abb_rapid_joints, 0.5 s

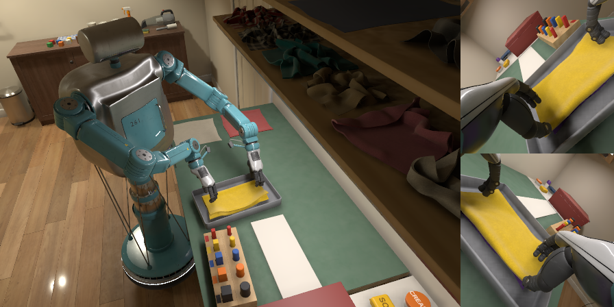R joints 68 0 -109 88 32 -93 127, 411 16 48, 0 0 -100, 90 -43 0, 46, tips 15 16 125, 21 78 125, 4 78 125. L joints 39 33 -46 80 52 -50 -10, 538 192 49, 0 0 -100, -79 62 0, 46, tips 15 -17 124, 21 -78 125, 4 -78 125. Torso joints 367. Base. Camera 1080 -764 1033, -46 65 -60, 84 53 -6
T_ROB_R: MoveAbsJ [68.5,0.0,-109.5,87.7,32.5,-93.0,126.7], vmax, fine, tool0;
T_ROB_R: g_MoveTo 46.5;
T_ROB_R: Set_thumb [15.2,16.4,124.5];
T_ROB_R: Set_index [21.4,78.2,125.2];
T_ROB_R: Set_middle [3.8,77.6,125.3];
T_ROB_L: MoveAbsJ [39.1,33.3,-46.3,80.1,52.4,-50.2,-10.3], vmax, fine, tool0;
T_ROB_L: g_MoveTo 45.6;
T_ROB_L: Set_thumb [14.5,-16.9,124.3];
T_ROB_L: Set_index [21.2,-77.5,125.3];
T_ROB_L: Set_middle [4.1,-77.5,125.2];
Set_torso [366.5];
Set_base [0.0,0.0,0.0];

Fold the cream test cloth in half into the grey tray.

T_ROB_R: MoveAbsJ [73.6,1.8,-104.6,96.1,37.1,-100.1,125.8], vmax, fine, tool0;
T_ROB_R: g_MoveTo 49.5;
T_ROB_R: Set_thumb [15.2,14.2,124.5];
T_ROB_R: Set_index [21.3,79.0,125.2];
T_ROB_R: Set_middle [3.8,78.3,125.3];
T_ROB_L: MoveAbsJ [41.9,36.7,-44.5,89.1,52.7,-58.1,-4.6], vmax, fine, tool0;
T_ROB_L: g_MoveTo 49.5;
T_ROB_L: Set_thumb [14.6,-14.6,124.2];
T_ROB_L: Set_index [21.1,-79.4,125.3];
T_ROB_L: Set_middle [4.1,-79.4,125.1];
Set_base [0.0,-0.1,0.0];
